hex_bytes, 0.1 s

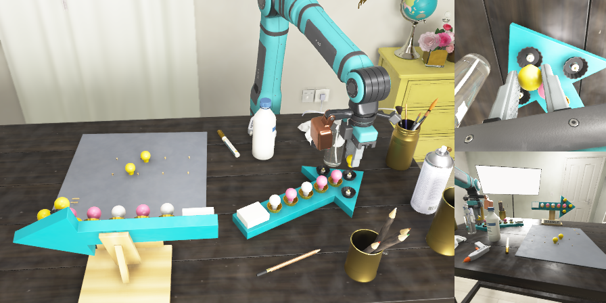R 335 742 954, 0 100 0, 19 0 -98, 27. Camera 834, 0 60 80, 100 0 0

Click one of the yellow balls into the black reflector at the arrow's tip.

800800800800800800CEC
